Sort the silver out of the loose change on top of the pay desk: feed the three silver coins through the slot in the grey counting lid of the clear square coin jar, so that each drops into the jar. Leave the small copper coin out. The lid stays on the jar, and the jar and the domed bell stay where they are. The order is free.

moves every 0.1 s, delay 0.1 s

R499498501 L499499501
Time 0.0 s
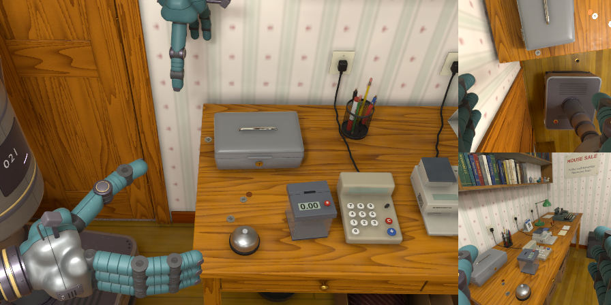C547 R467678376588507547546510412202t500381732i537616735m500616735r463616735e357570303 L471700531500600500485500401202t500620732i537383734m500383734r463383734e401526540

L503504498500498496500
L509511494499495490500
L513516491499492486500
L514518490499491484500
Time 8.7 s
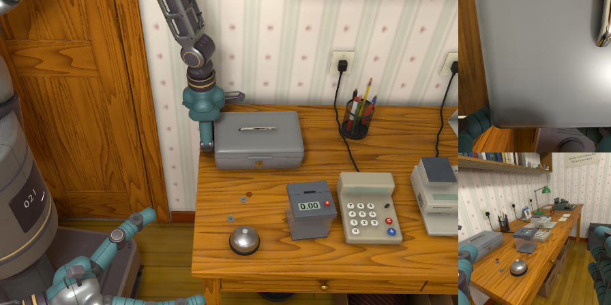C547 R467718376588508547546510412202t500381732i537616735m500616735r463616735e357610303 L485780526507600500500500400024t500528708i537341712m500475710r463342712e432592536

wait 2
Li500494494r500494494
hold
L499499500t500495500m500504500
Li500493494m500505500
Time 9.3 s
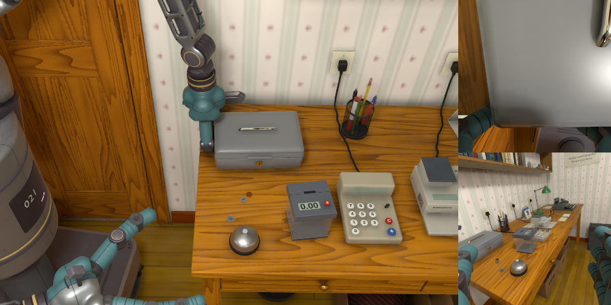C547 R467718376588508547546510412202t500381732i537616735m500616735r463616735e357610303 L485780526507600500500500400024t500528708i537343713m500475710r463343713e432592535

Lt500495500m500505500
Lt500496500m500505500
Lt500501500m500501500
Lt500500499i500501500m500503499r500494495
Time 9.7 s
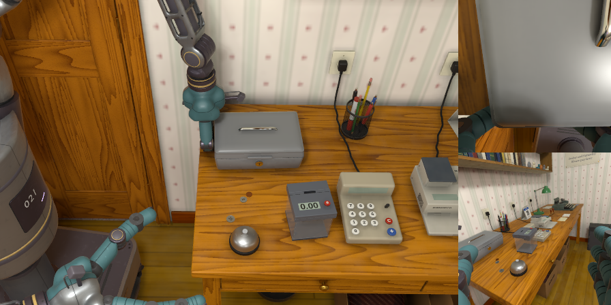C547 R467718376588508547546510412202t500381732i537616735m500616735r463616735e357610303 L485780526507600500500500400016t500523708i537337708m500480711r463343713e432592535

Lt500499498i500506505m500504497r500499499
Li500510509r500505504
L500498500t500497499i500510508m500505498r500509507
L499494500i500510508r500510508
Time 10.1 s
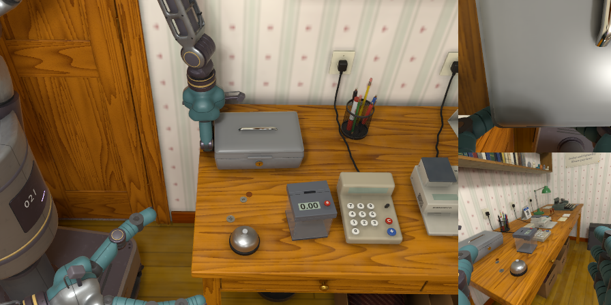C547 R467718376588508547546510412202t500381732i537616735m500616735r463616735e357610303 L485780526507600500500500400016t500524708i537343713m500480710r463344714e432592535

L498490500500500499500i500510508r500510507
L497485500500500497500i500510507m500504498
L495479501500500494500
L492471501500500490500i500503502r500505503
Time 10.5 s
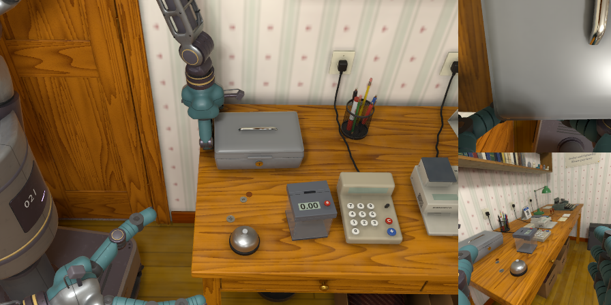C547 R467718376588508547546510412202t500381732i537616735m500616735r463616735e357610303 L484777526508600500501500400015t500524708i537353721m500481711r463355722e430589535

L491464501499501488500i500505503r500506504
L494462498497505490500
L499464497495508493500
L505468496494509494500i500503502
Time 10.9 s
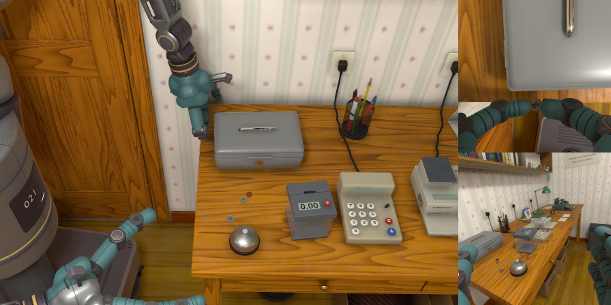C547 R467718376588507547546510412202t500381732i537616735m500616735r463616735e357610303 L482762525525597497496498400015t500524708i537360725m500480711r463361726e416574535

R500498502 L507469494494509495500
L508470491494509495500
L511471488493510495500e473503545
L514473485493510494500e478507542
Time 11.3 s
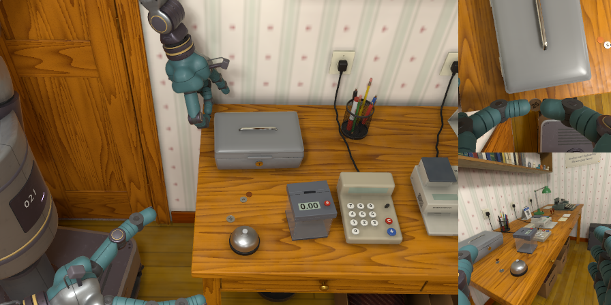C547 R467718376588507547546510412202t500381732i537616735m500616735r463616735e357610303 L485750522531594487483492402015t500524708i537362727m500480711r463362726e403571550

L517474483492510493500e481510541
L519475480492511493500e485514540
R499499500 L522476476491512492500e489519541
R498497503 L497500504500500500500
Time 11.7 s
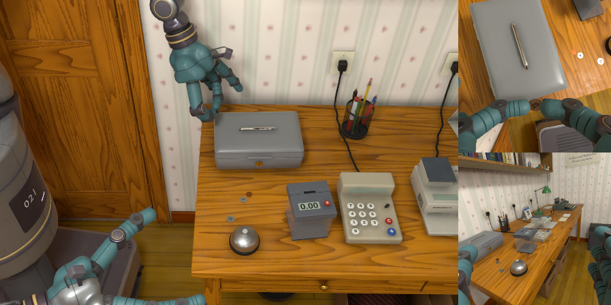C547 R467719375588508547546510412202t500381732i537616735m500616735r463616735e357610303 L491741514535591477471487405015t500524708i537363727m500480711r463362726e398572558

L500497502
R499497503500500500500 L500497500
R499498500 L499499502499500500500
hold
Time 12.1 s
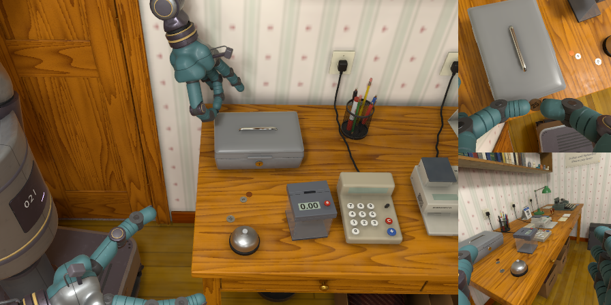C547 R467718377588508547546510412202t500381732i537616735m500616735r463616735e357610304 L491741515536590477471488405015t500524708i537363727m500480711r463362726e397572558

R499498501 L500499500
hold
Le506500494
hold
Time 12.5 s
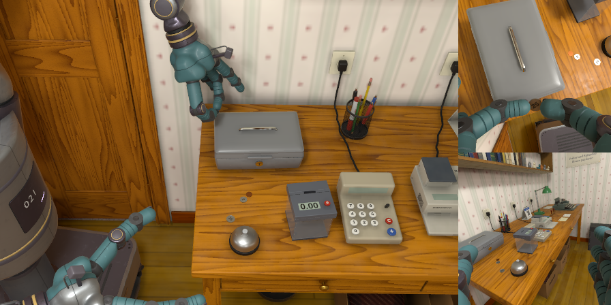C547 R467718376588507547546510412202t500381732i537616735m500616735r463616735e357610303 L491740515536590477470487405015t500524708i537363727m500480711r463362726e398572558

Le506498491
R499499500 L499499500
Le505498490
hold
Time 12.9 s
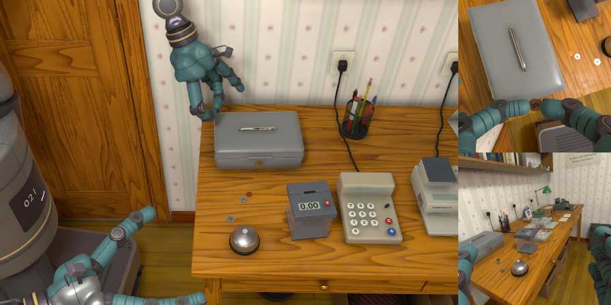C547 R467718377588507547546510412202t500381732i537616735m500616735r463616735e357610304 L491741515536590476470487405015t500524708i537363727m500480711r463362726e399571555

Le505498489
hold
Le506498489
hold
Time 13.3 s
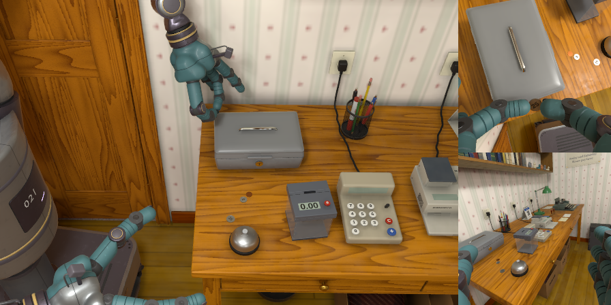C547 R467718377588507547547510412202t500381732i537616735m500616735r463616735e357610304 L491741515536590476471487405015t500524708i537363727m500480711r463362726e399570552

Le506498489
hold
Le506498488
L499499500
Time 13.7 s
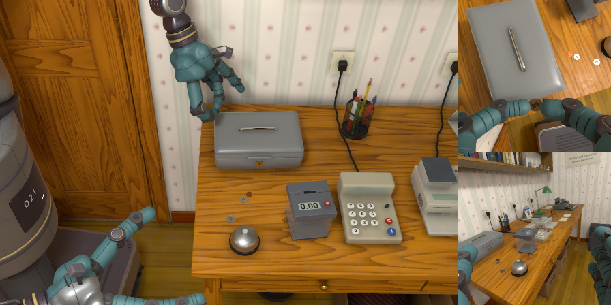C547 R467718377588507547547510412202t500381732i537616735m500616735r463616735e357610303 L491741515536590476471487405015t500524708i537363727m500480711r463362726e400569549

Le506498487
hold
Le506498484
R499498500 Le507497483
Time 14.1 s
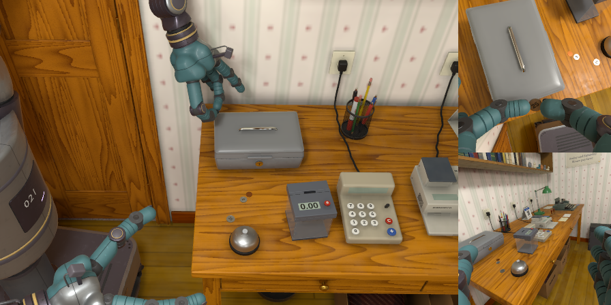C547 R467718377588507547547510412202t500381732i537616735m500616735r463616735e357610304 L491741515536590476471487405015t500524708i537363727m500480711r463362726e401568545

Le508497482
L500498500501500500500e508497482
Le508498481
L499499500e508498479
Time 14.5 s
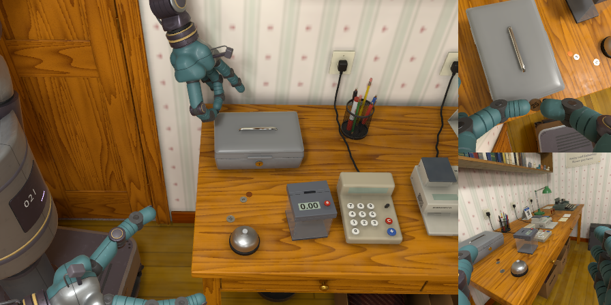C547 R467718377588507547547510412202t500381732i537616735m500616735r463616735e357610303 L491741515536590476470487405015t500524708i537363727m500480711r463362726e403566538

Le508499477
Le509499474
Le510499472
Le509499476
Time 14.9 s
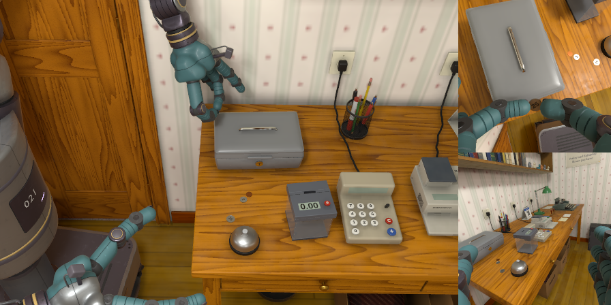C547 R467718377588507547547510412202t500381732i537616735m500616735r463616735e357610304 L491741515536590476470487405015t500524708i537363727m500480711r463362726e406565529

hold
L499499501
hold
hold
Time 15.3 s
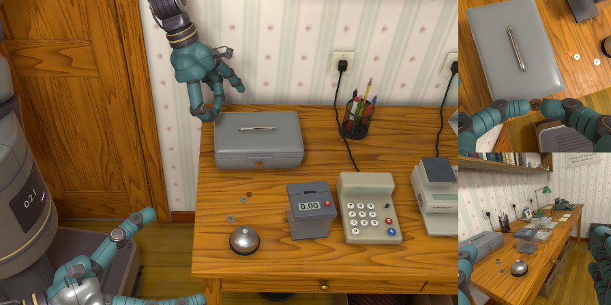C547 R467718377588507547547510412202t500381732i537616735m500616735r463616735e357610304 L491741515536590477470487405015t500524708i537363727m500480711r463362726e406565526

hold
L506489494497504497500
L513480486495509494500
L523477476492512491500
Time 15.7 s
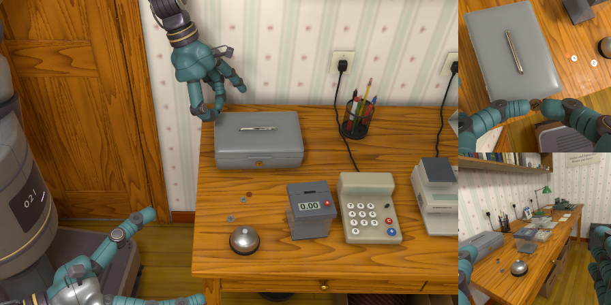C547 R467718377588507547547510412202t500381732i537616735m500616735r463616735e357610304 L494737513538588472465486408015t500524708i537363727m500480711r463362726e405564529

L531480467491514490500e513511508
L537485462490515490500
L538487460490516489500
L537491460489515489500
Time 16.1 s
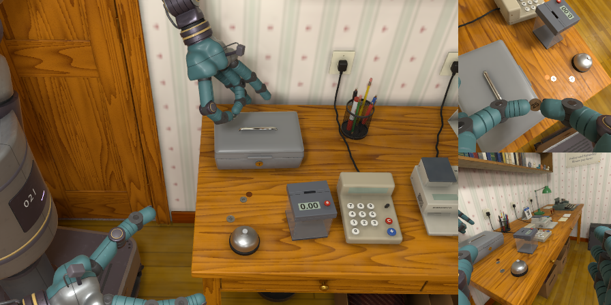C547 R467718377588508547546510412202t500381732i537616735m500616735r463616735e357610304 L508731497540579453444481420015t500524708i537363727m500480711r463362726e411569531

R499498501 L537492461489514489500
L538494461489514489500
L539496460489514488500
L539499460489514488500e539542499
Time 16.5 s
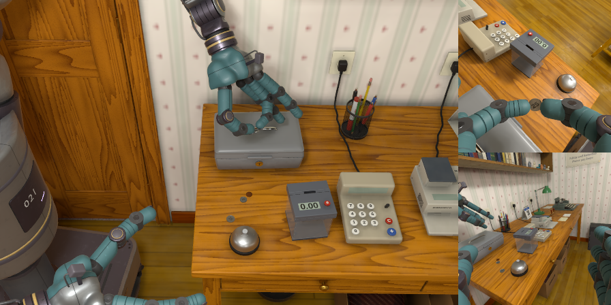C547 R467718377588508547546510412202t500381732i537616735m500616735r463616735e357610304 L523729480537566435425480437015t500524708i537363727m500480711r463362726e425581531

L539501460489514488500
L539503459489514488500
L539506459489513488500
L538510460489513488500
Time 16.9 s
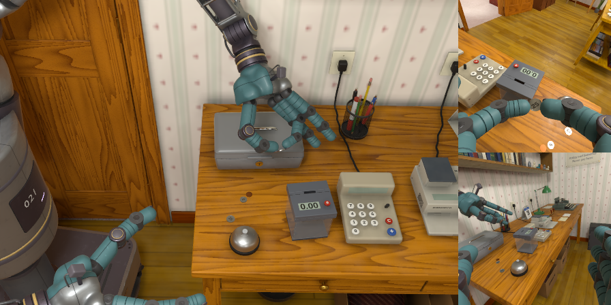C547 R467718377588508547546510412202t500381732i537616735m500616735r463616735e357609304 L539730462529551419411484458015t500524708i537363727m500480711r463362726e440601529

L537514462489513488500
L532519468490512488500e532577501
L525522475490511489500e525581509
L517522486490509490500e517579516
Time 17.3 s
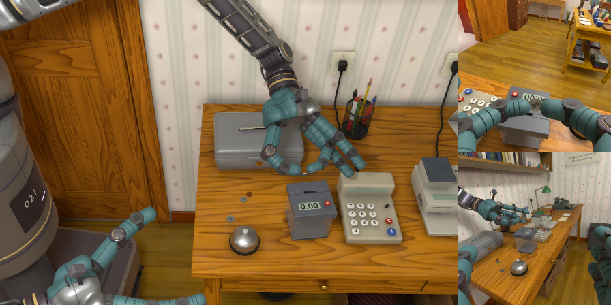C547 R467718377588508547546510412202t500381732i537616735m500616735r463616735e357609304 L550736449518538409403492478015t500524708i537363727m500480711r463362726e451623527

L510521494491508491500
L504514499494504493500
hold
hold
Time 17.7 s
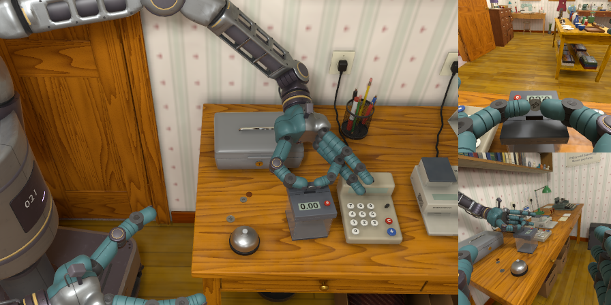C547 R467718377588508547546510412202t500381732i537616735m500616735r463616735e357609304 L554743446509528404400500490015t500524708i537363727m500480711r463362726e457650530

hold
hold
L500503503502499501500
L500507505505499501500
